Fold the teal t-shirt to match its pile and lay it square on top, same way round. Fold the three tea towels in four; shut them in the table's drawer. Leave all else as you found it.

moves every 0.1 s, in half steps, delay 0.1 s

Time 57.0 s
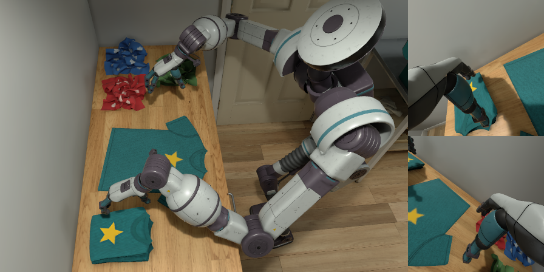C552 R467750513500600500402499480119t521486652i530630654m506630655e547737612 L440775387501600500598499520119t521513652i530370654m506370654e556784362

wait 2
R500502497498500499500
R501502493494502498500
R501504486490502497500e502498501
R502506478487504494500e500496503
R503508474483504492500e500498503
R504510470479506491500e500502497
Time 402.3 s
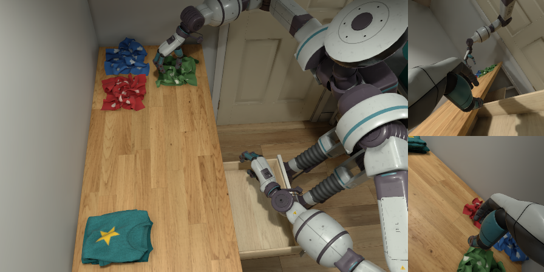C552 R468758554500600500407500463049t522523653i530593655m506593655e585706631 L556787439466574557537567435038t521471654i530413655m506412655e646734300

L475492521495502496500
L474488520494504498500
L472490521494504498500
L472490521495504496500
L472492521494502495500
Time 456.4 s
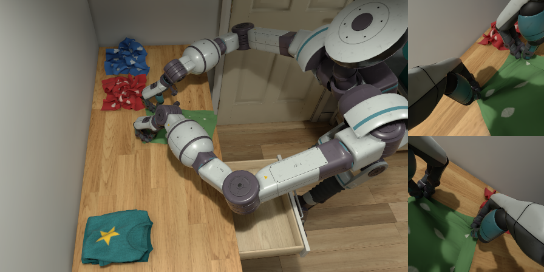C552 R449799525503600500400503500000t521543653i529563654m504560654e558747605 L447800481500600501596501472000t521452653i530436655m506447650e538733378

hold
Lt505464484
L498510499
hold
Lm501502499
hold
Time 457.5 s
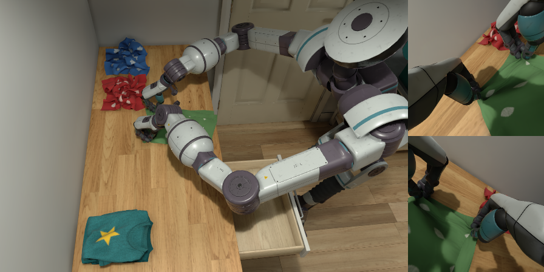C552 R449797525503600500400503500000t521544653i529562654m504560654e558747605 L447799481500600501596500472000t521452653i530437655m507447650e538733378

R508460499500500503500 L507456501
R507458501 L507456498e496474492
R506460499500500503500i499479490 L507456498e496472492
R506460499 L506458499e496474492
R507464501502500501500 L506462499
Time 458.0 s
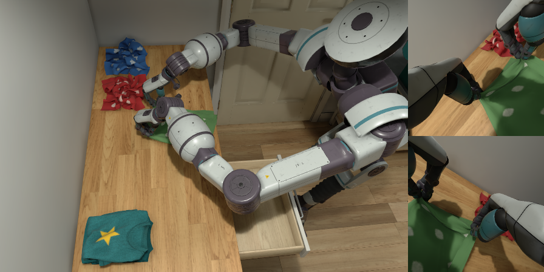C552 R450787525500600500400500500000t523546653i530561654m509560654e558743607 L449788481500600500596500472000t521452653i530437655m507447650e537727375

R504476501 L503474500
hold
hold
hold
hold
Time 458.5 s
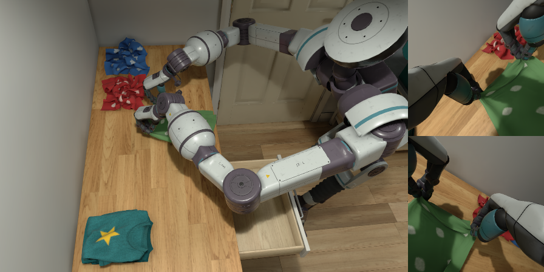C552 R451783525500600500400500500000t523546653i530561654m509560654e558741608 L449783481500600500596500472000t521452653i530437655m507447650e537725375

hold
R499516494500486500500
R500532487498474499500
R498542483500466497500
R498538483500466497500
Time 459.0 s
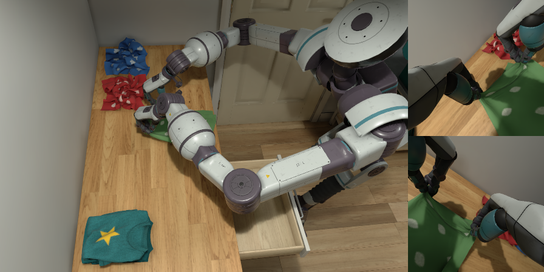C552 R451787523501600500401501489000t523546653i529561654m509560654e558742608 L449784481500600500596500472000t521452653i530437655m507447650e537725375

R499534489500476497500 L500500500
R501528496500486497500
R500524500500492497500
R500522500500492497500
R500516500
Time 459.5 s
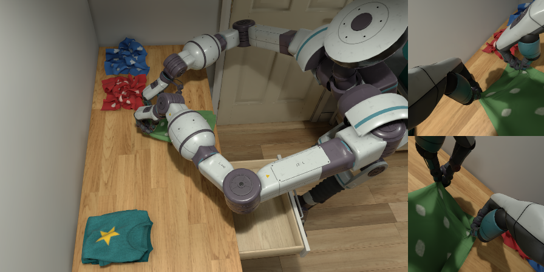C552 R451795521503600501404503473000t523546653i529561654m509560654e558744607 L449783481500600500596500472000t521452653i530437655m507447650e537725375

hold
hold
hold
Rt502529487i499484492m498492494
R499498502t500508496i500504499m498509499
R497498500t499483500i501526502m498531503e496492502
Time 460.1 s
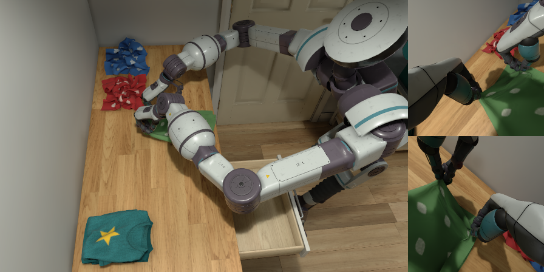C552 R451796521504600501404504471000t522546653i529562654m508560654e558744607 L449784481500600500596500472000t521452653i530437655m507447650e537725375

R497498500t500473501i502530502m499534502
R497500500t500471502i501524501m499523500
Rt500485500i500514499m500511498
R497500500i500506499
R497500500
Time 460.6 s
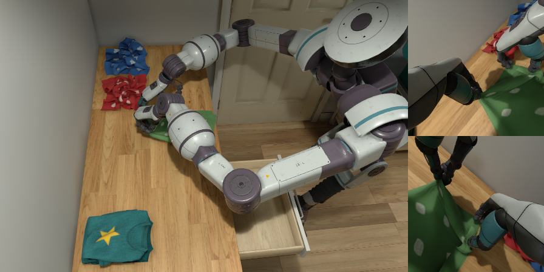C552 R450796521504600501404504471054t522520653i530594655m506595654e558743607 L449784481500600500596500472000t521452653i530437655m507447650e537725374

hold
R497502500
hold
R497502500t500501500
R498500499
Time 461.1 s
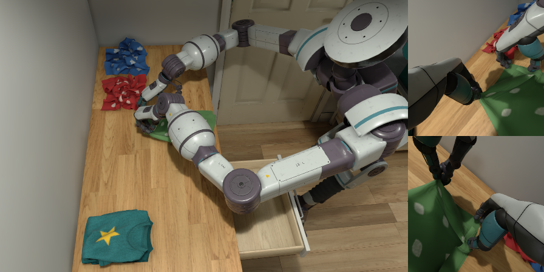C552 R450796522504600501404504471057t522519653i530596655m506596654e558743607 L449784481500600500596500472000t521452653i530437655m507447650e537725374

R497500497
hold
R497502500
hold
R497502500
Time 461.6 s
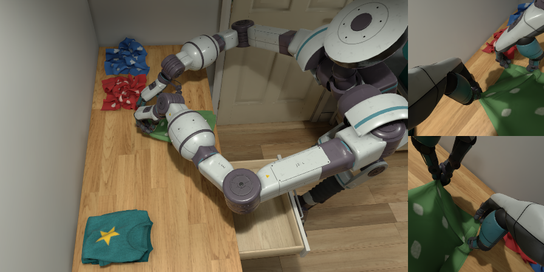C552 R449796521504600501404504471056t522520653i530596655m506596654e557744607 L449784481500600500596500472000t521452653i530437655m507447650e537725375

hold
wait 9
R500502500
R500506500
R500510500
R500510500
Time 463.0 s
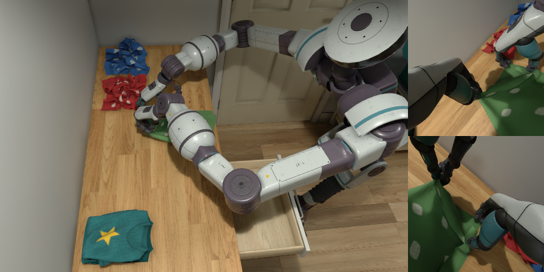C552 R449797521504600501404504471056t522520653i530596655m506596654e557744606 L449784481500600500596500472000t521452653i530437655m507447650e537725375

R500510500
R502510501
R503510500
R503512500
hold
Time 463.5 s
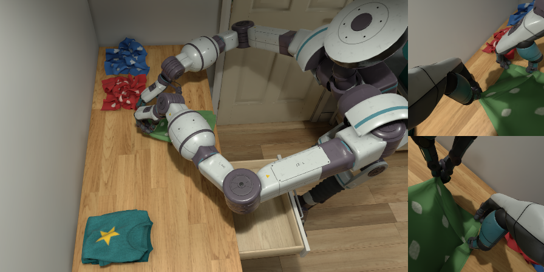C552 R449798521503600501404503471056t522520653i530596655m506596654e557745606 L449783481500600500596500472000t521452653i530437655m507447650e537725375

hold
Rt499499500
R502512501t499499501
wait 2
Rm499501501
hold
R502512501500500500500
Rm500501501
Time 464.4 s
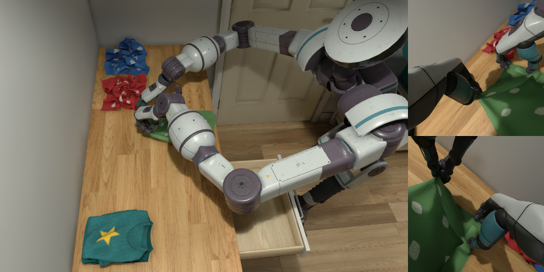C552 R449798521502600501404502471056t521520654i530596654m505596654e558745606 L449783481500600500596500472000t521452653i530437655m507447650e537725375

hold
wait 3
Rt500503499i500498500m500498500
Rt500506499i500495500m500495500
hold
Rt500504500i500495500m500495500
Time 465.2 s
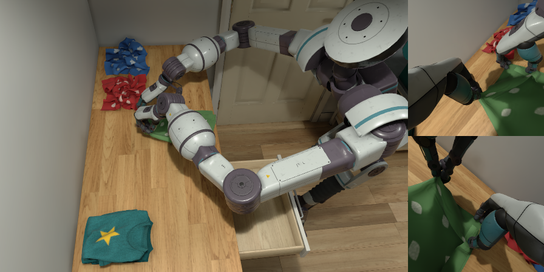C552 R448799521501600500404501471052t521522653i530595654m506594654e558745607 L449783481500600500596500472000t521452653i530437655m507447650e537725375

Rt500503500i500495500m500495500
Rt500503500m500495500
Rt500504500i500495500m500495500
Ri500495500m500495500
Rt500504500m500495500
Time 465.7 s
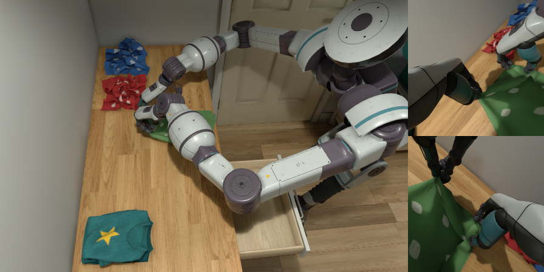C552 R448799521501600500404501471041t521526653i529590654m506586654e558745607 L449783481500600500596500472000t521452653i530437655m507447650e537725375

Rt500504500i500495500m500495500
Rt500504500i500495500m500495500
Rt500505500m500495500
Rt500505500i500495500m500495500
Rt500505500i500495500m500495500
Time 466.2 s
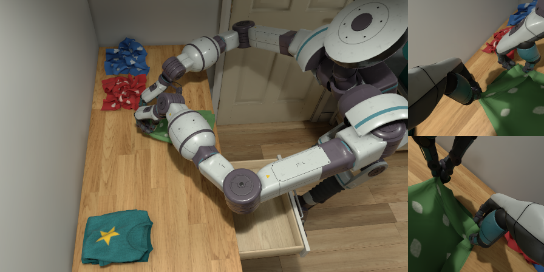C552 R449799521501600500404501471032t521530653i529585655m506579654e558745607 L449783481500600500596500472000t521452653i530437655m507447650e537725375

Rt500505500m500495500
Rt500506500i501495500m500495500
Rt500506500i501495500m500495500
Rt500507499i500495500m500495500
Rt500508499i500495500m500495500
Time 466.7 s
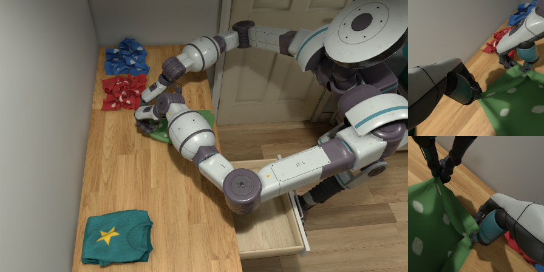C552 R449799521502600500404502471020t521535654i530578655m506572655e558745607 L449783481500600500596500472000t521452653i530437655m507447650e537725375

Ri500495500m500495500
Rt500506500i500495500m500494500
Rt500505500i500494500m500494500
Rt500506500i500494500
Rt500507499i500498499
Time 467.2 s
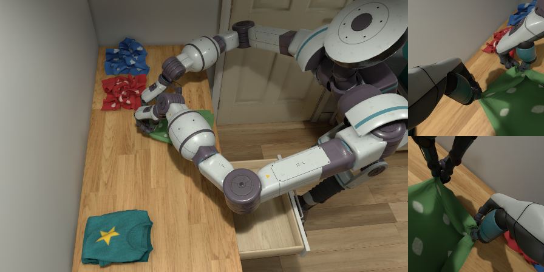C552 R449798521502600500404502471005t521542654i530572655m506563655e558745607 L449783481500600500596500472000t521452653i530437655m507447650e537725375

Rt500505499i500496499m500498499
Rt502519494i499487496m501493497
Rt503531488i499479492m501490494
Rt505537484i499475489m501488493
hold
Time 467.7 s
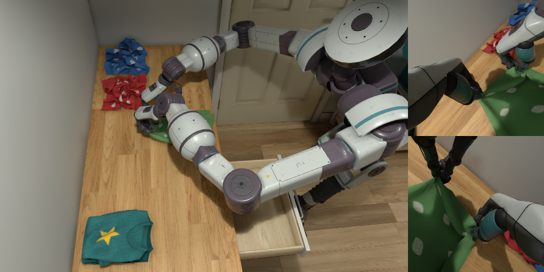C552 R448799521502600500404502471000t521546654i530568655m506560654e558745607 L449783481500600500596500472000t521452653i530437655m507447650e537725374

hold
Ri500476489
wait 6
R500510503501500498500
R500512503
R500512503501500496500t505535484
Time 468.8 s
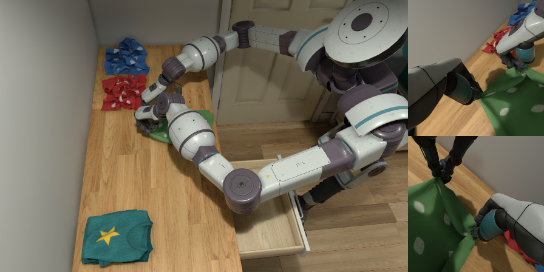C552 R449799521502600500404502471000t521547653i527568655m504557652e558745607 L449783481500600500596500472000t521452653i530437655m507447650e537725375

hold
R500512503501500496500
R502512501502500494500
hold
R500512500502500494500
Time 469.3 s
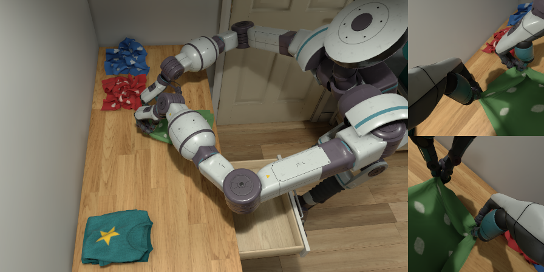C552 R449799521505600501404505471000t521547653i527568655m504557652e557745606 L449783481500600500596500472000t521452653i530437655m507447650e537725375

R502512501502500494500
R500512503502500494500
R502512501502500494500
R502512501502500494500
hold
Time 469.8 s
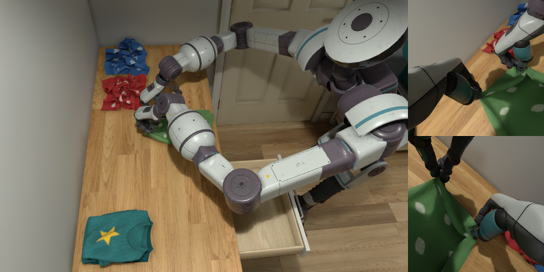C552 R448798521508600502405509471000t521547653i527568655m504557652e555745604 L449783481500600500596500472000t521452653i530437655m507447650e537725375

hold
Ri502476489
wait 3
R502496501500502500500
R503492503502506501500
R503484505500508503500
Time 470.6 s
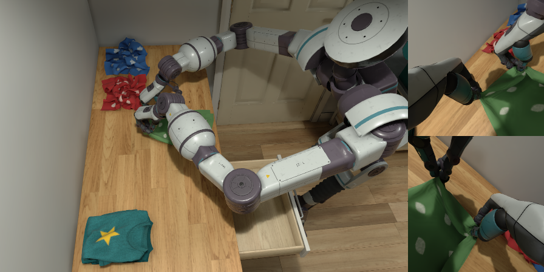C552 R449798521509600502404509472000t522547653i529568655m504557652e555745604 L449783481500600500596500472000t521452653i530437655m507447650e537725375

R505480504500508503500
R503474505500506503500
R503476503500508503500
R502474504499510504500
R502474504499512504500
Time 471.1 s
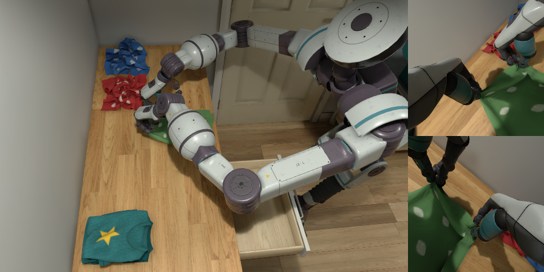C552 R449793522507600502403507479000t522547653i529568655m504556652e556743606 L449783481500600500596500472000t521452653i530437655m507447650e537725374

R501474506501512506500
R503474505501512506500
R503474505501512506500
R503474505499512504500
R500484503499508502500
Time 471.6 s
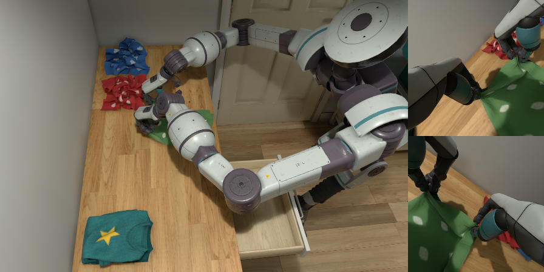C552 R450787523502600501401502488000t522547653i529567655m504556652e557742607 L449783481500600500596500472000t521452653i530437655m507447650e537725374

R499494502500504500500
hold
hold
hold
R504476495 L504476495
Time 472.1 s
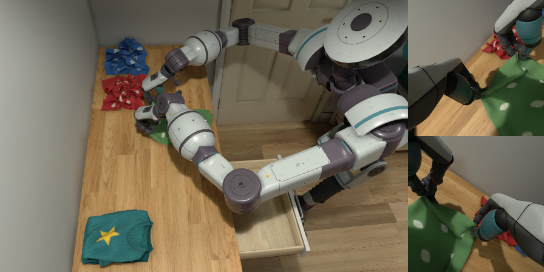C552 R450784524501600500400501493000t522547653i529567655m504556652e557742608 L449784481500600500596500472000t521452653i530437655m507447650e537725374

R506452492500498503500 L509454492500498503500
R508436491501496506500e497476507 L510438488499496504500
R509438489499496504500e497476507 L512440489499496504500
R508438491499498504500 L509440489499498504500
R508442491499498504500 L510444490497498503500
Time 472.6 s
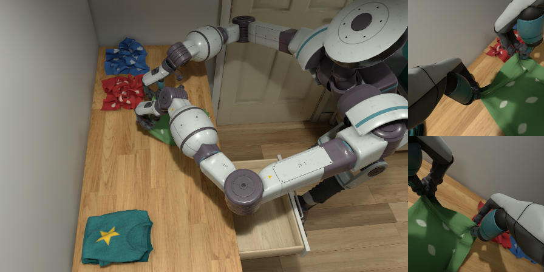C552 R451773522498600500400498491000t522547653i529567655m504556652e556738609 L451773479497600500597503474000t521452653i530437655m507447650e537720371

R505440491499498504500 L509444489497498503500e498466486
R506438489497496503500 L510440490499496504500e500462484
R508440491497496503500 L512442489
R506438489499498504500 L510440488500498503500
R502442481501498506500 L505444481499498504500
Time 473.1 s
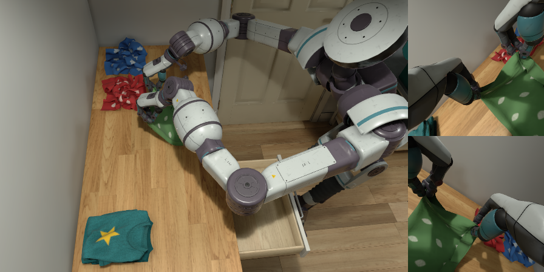C552 R453758520494600499401494489000t522547653i529567655m504556652e555734609 L453758476494600499597506476000t521452653i530437655m507447650e537712367

R496444473499496507500 L502446476498496506500
R494446469499496507500e477490484 L498446470498496509500
R492446468499496507500e474490481 L498446470498496509500
R494446469499498507500e474490481 L498444470499496507500
R494446469498498509500 L500446472498496506500
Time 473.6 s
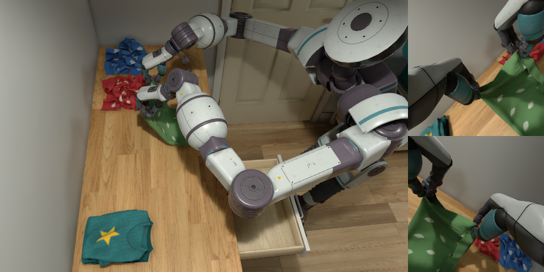C552 R452743513488599498402488486000t522547653i529568655m504556652e550732606 L453744470488599498597512479000t521452653i530437655m507447650e539706362

R493444471498496509500 L498444470498498509500e510468478
R493446471499496507500 L498444470498498509500e512468476
R493446471499496507500 L499446469499496507500e512470476
R492446468498498509500 L499446469499496507500
R494444469498498509500 L498446470498496509500
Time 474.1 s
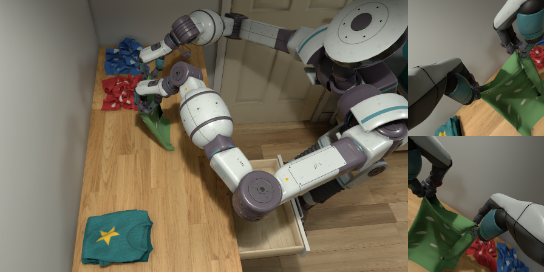C552 R450729506482598496403481483000t522547653i529568655m504556652e543730600 L453730462481598496597518482000t521452653i530437655m507447650e541699357

R492448468498496509500 L495448471498496509500
R482468462501494506500 L489466463499496504500
R470488455 L478488454502496501500
R460502447502494501500e462500451 L470502448502494501500e515500478
R462502449502494501500e468498456 L469504449502494501500e512498479
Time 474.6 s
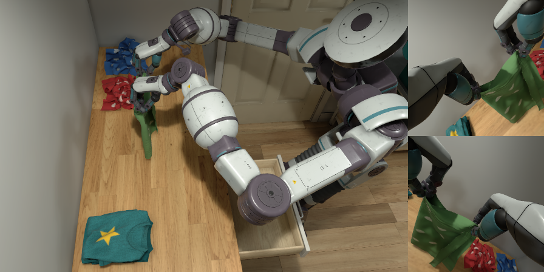C552 R446719497476597495405476480000t522547653i529568655m504556652e535729592 L451719454476597495596523485000t521452653i530437655m507447650e544695351

R477500468 L481500469
L496500492
hold
hold
L500500500
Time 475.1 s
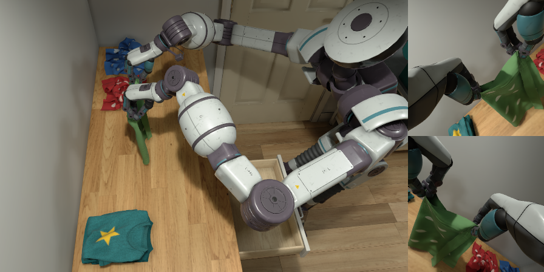C552 R441719490476597495406476478000t522547653i529568655m504556652e530729586 L446720447476597495596523487000t521452653i530437655m507447650e546695349

hold
hold
hold
hold
hold
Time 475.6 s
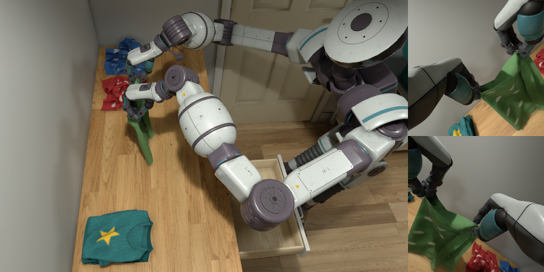C552 R441719490476597495406476478000t522547653i529568655m504556652e530729586 L446720447476597495596523487000t521452653i530437655m507447650e546695349

R499500502
R499500502 L500500500
hold
hold
hold
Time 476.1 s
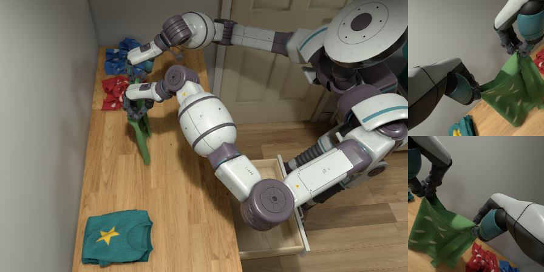C552 R441719490476597495406476478000t522547653i529568655m504556652e530729586 L446720447476597495596523487000t521452653i530437655m507447650e546695349

hold
hold
hold
hold
hold
